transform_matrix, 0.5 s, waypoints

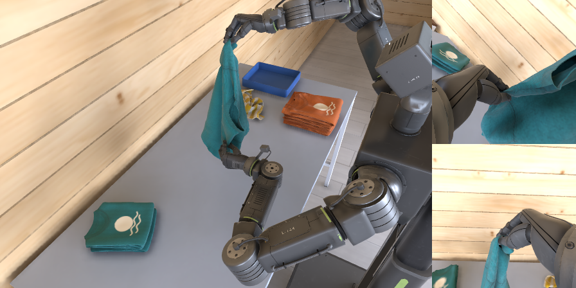R 556 -28 582, 47 58 -67, 88 -32 35, 0, tips 11 34 105, 18 41 105, 4 43 106, -10 38 102, -24 39 92. L 530 49 252, 71 -70 -4, -70 -71 0, 0, tips 11 -33 105, 19 -41 105, 3 -41 106, -11 -38 103, -24 -40 92. Base. Camera 131 719 981, 40 -61 -68, -86 -51 -5
right matrix: 0.011 0.883 0.469 0.556 0.751 -0.317 0.579 -0.028 0.660 0.346 -0.667 0.582; gripper: 0.000; thumb: 0.011 0.034 0.105; index: 0.018 0.041 0.105; middle: 0.004 0.043 0.106; ring: -0.010 0.038 0.102; little: -0.024 0.039 0.092
left matrix: 0.028 -0.704 0.710 0.530 -0.024 -0.711 -0.703 0.049 0.999 0.003 -0.037 0.252; gripper: 0.000; thumb: 0.011 -0.033 0.105; index: 0.019 -0.041 0.105; middle: 0.003 -0.041 0.106; ring: -0.011 -0.038 0.103; little: -0.024 -0.040 0.092
base: 0.000 0.000 0.000

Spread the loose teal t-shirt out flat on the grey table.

right matrix: 0.007 0.891 0.454 0.555 0.766 -0.297 0.570 -0.039 0.642 0.344 -0.685 0.578; thumb: 0.017 0.068 0.085; index: 0.015 0.023 0.096; middle: 0.005 0.031 0.100
left matrix: 0.026 -0.784 0.620 0.531 -0.036 -0.620 -0.784 0.055 0.999 -0.002 -0.044 0.252; thumb: 0.017 -0.067 0.086; index: 0.015 -0.023 0.096; middle: 0.004 -0.029 0.099; ring: -0.011 -0.039 0.102; little: -0.023 -0.040 0.092
